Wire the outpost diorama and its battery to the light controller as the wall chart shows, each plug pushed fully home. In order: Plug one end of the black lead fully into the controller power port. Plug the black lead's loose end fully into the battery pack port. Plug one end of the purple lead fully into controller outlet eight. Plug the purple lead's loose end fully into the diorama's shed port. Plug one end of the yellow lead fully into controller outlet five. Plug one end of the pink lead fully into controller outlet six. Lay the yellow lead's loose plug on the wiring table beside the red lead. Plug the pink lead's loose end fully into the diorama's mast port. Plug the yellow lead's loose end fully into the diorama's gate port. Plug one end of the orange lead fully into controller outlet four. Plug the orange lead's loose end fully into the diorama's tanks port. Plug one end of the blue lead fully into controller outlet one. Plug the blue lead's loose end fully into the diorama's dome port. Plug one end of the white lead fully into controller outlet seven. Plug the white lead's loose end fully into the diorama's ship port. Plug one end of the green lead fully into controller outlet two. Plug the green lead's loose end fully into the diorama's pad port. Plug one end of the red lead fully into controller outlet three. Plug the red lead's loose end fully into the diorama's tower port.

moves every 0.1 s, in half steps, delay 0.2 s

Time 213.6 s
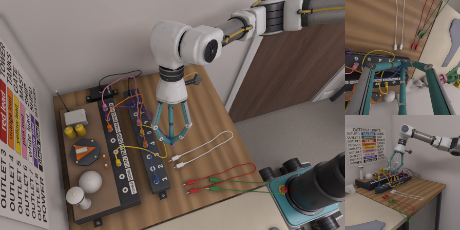C559 R510659330504592461503461408004t500489699i503501698m491506699e581613407

R401506427536462579500m514484492
R417520437534468566500
R441536455526478550500i495497498m513484492
R467558476514488529500
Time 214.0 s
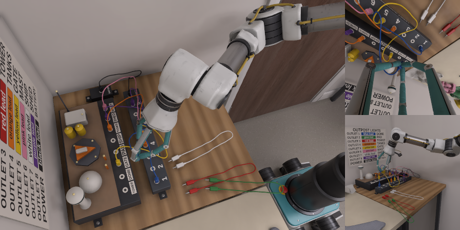C559 R485659316461588474545494411003t500489698i502501697m491506699e578615397

R487568492
R499560498502498506500t499512496i498499500m511486494
R502542499t499509497i501500501m509489495
Rt499509497
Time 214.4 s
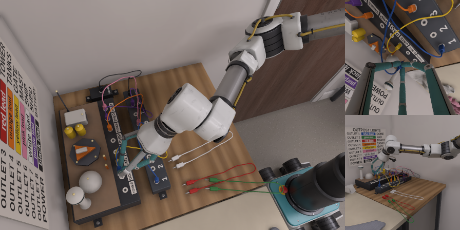C559 R475667310445581479553515416003t500489698i502501697m491505699e578619391

R502506499t499511497i500499500m510488495
Rt499511496
hold
hold
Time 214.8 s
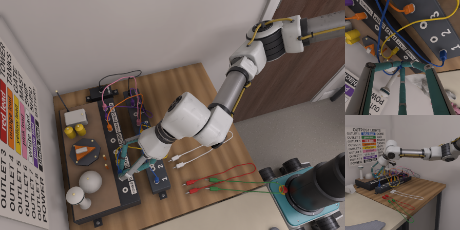C559 R475673310444580479553516417004t500489698i503501698m490506699e579621391

R503498498508500497500
R505502497514500496500
R504504495514500496500
R504506495
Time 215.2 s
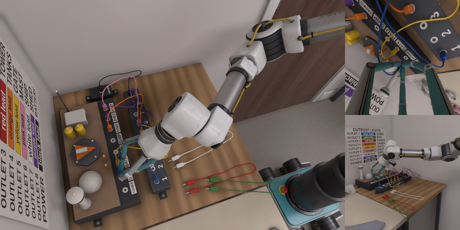C559 R475673310444580480553516417004t500489698i503501698m490506699e579621390

R504508499
R504508499
R504510499
R504512499t500508497i492496496m512493495
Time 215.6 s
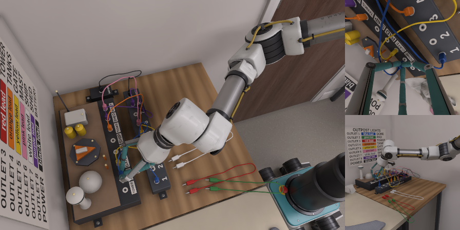C559 R476675310446583485553520418004t500489698i503501698m490506699e578620387

R504512499
R506514501t500510497i491495495m514492494
R504510499t500511497i491495496m514489494
Rt500512496i490494495m516488493
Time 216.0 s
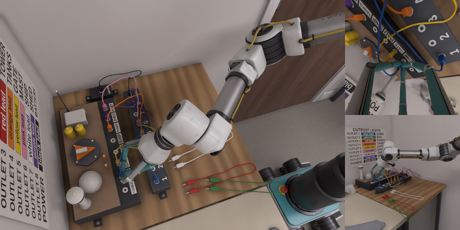C559 R476676310445582485553520418003t500489698i501501697m491507699e578621387

hold
Rt500510497i492496497m515489493
hold
Rt500497502i506504504m498498501
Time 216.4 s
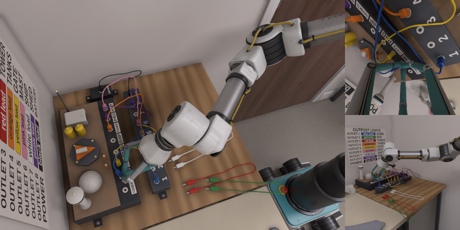C559 R476678310446583485553520418000t500493697i498498695m495506698e579621387

Rt500501502i503502505m500496502
Ri503502504m500495501
Rt500505500i500500503m503495500
Rt500507499i500500501m506494499
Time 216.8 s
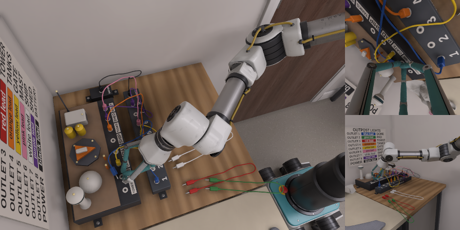C559 R476678310446583485553520418002t500489700i499499697m493507700e579621387

Rt500508499
Rt500509498m507493498
Rt500509498m508493497
Rt500506498i499499500m506494497
Rt500511496i493495497m512490494
Rt500516493i486491493m519486490
Rt500519492i483489491m522484489
Rt500519492i484490491
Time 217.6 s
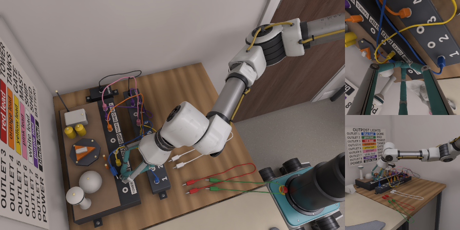C559 R476678310446583485553520418000t500492701i498499699m494507702e579621387

hold
hold
hold
hold
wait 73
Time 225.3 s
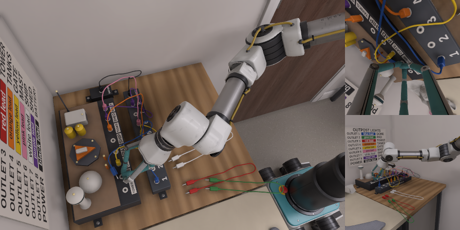C559 R476678310446583485553520418001t500493701i495499698m498508701e579621387

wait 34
R508488502m519483490
R516478502t500515494i490493495m515485492
R525460505t500505497i503500499m503492496
R532442508497502499500t500495498i514507501m493498498
R531420511492510498500t500493499i517509502m490500499
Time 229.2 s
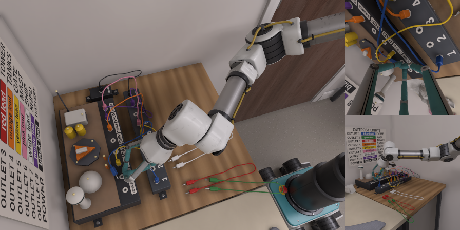C559 R478676311446583485553520418001t500493701i495499698m498509701e579621388

R526410514485522496500t500495500m491499500
R514426517471542493500m495500500
R503456519457560490500i502501500
R497482524443578487500
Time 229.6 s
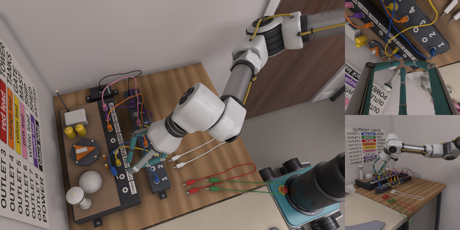C559 R482662313445582484546514412015t500486700i512507700m489508700e579619393

R494494528435588486500
R494496531431592483500
R492498532428592483500
R494498531427592481500
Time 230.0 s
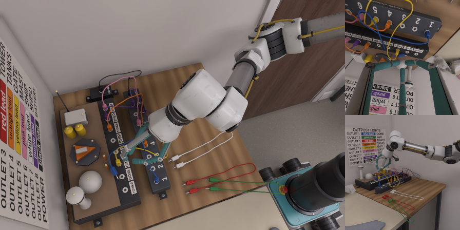C559 R481659317444581482500478402016t500486700i512507699m487508699e583624393

R494500531427594481500
R494498531428592478500
R494500531428592478500
R492498532427592477500
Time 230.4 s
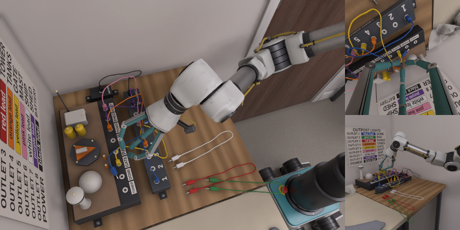C559 R479659323442579478446443438016t500486700i513507699m487508699e589634389

R494500531427590477500
R493498529427588477500
R494500528430584477500
R495504525438572479500
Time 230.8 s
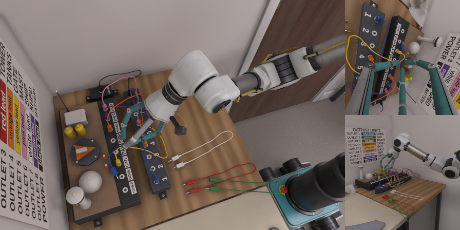C559 R478659328441577475421439497016t500486700i513507699m487508699e596642380

R498510518452558482500
R499518513469538489500
R501524504484522494500
R501524502
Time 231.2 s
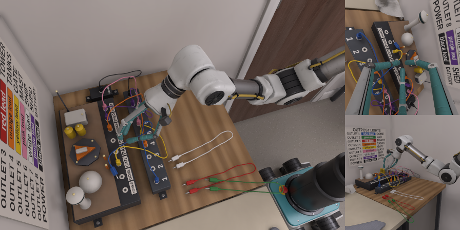C559 R476660333440575473428463558016t500486700i513507699m487508699e600646369

R502516499
R502508499
hold
hold
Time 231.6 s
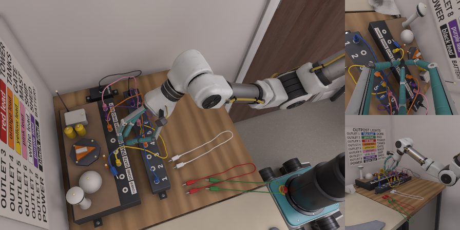C559 R476664333439575473431467564016t500486700i513507699m487508699e602648367

hold
R503510498t500501500i499500500m501499500
R503524501t500505498i495497498m505497498
R504530499t500501500i499499500m501499500
R502524499
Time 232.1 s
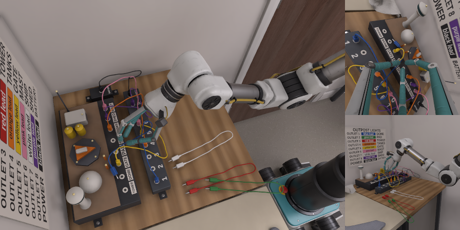C559 R476665333439575473431467564016t500486700i512507699m487507699e603648367

R502516499i502501501
R502508499t500499500
hold
hold
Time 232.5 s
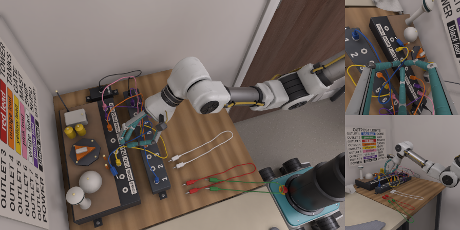C559 R476670333439575473431467564012t500487700i511506699m489506699e604649367

R503498498t500503500i498499500m502499500
Rt500505500i496498500m504498500
hold
Rt500505500i496498500m504498500
Rt500505500i496498500m504498500
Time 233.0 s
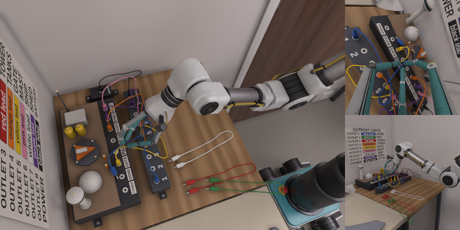C559 R476671333439575473431467564011t500488699i510506699m490506699e605649367

Rt500505500i496498500
Rt500506500i496497500m504497500
Rt500506500i495497500m505496500
Rt500507499i494496499
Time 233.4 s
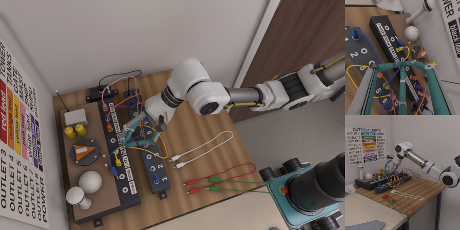C559 R476671333439575473431467564001t500494700i506504700m494505700e605649367

Ri493496499m507495499
Rt500509496i492495496m508494496
Rt500516493i484490492m516489492
Rt500522490i477486487m524485487
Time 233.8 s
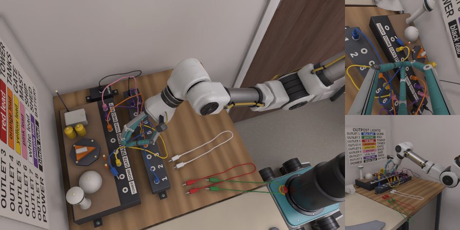C559 R476671333439575473431467564000t500494702i505503701m494505701e605649367

Rt500523491i476485488m524485488
Rt500522491i477485488
R502492499
R501484497
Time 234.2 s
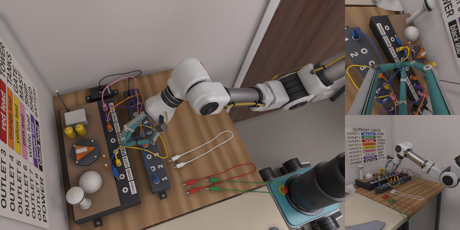C559 R476671333439575473431467564000t500496700i503504700m496504700e605649367

R499474496
R497468492
R495462489
R494462487
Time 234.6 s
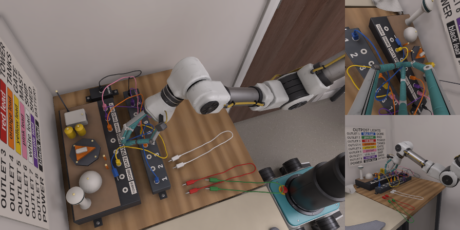C559 R476669333439575473431467564000t500496700i503504700m496505700e604649367

R496472491
hold
hold
hold
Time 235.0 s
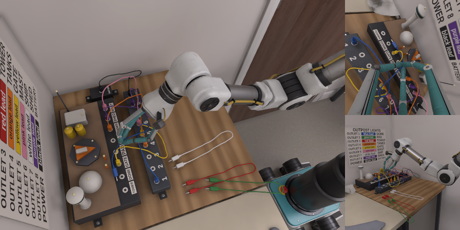C559 R474664331439575473431467564000t500496700i503504700m496505700e601647365

hold
hold
R503494498498500501500
R502492496
R502484492498498504500
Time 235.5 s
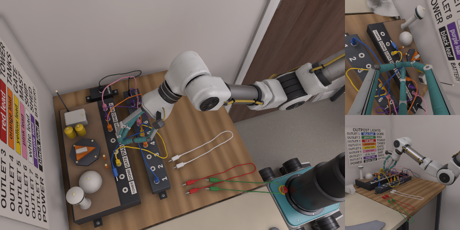C559 R474663331439575473431467564000t500496700i503504700m496505700e601647365

R503476486499496506500
R502466482497496507500
R503462479497496509500
R504458478495496511500
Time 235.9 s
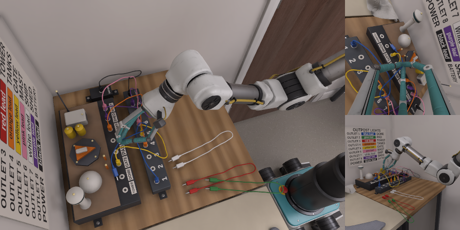C559 R474660330438573471431466563000t500496700i503504700m496505700e601647365

R504458478495498511500
R506456477495498511500
R505456475495500511500
R507456474495500511500
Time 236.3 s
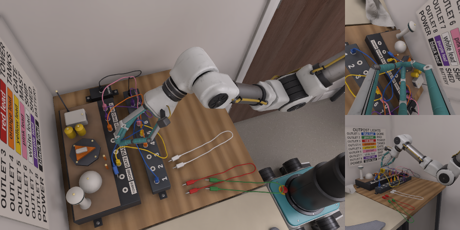C559 R474653326434568468432464563000t500496700i503504700m496505700e601647364

R507456474493500512500e502502496
R507456474494500513500
R508458476494500513500
R509456477495500511500
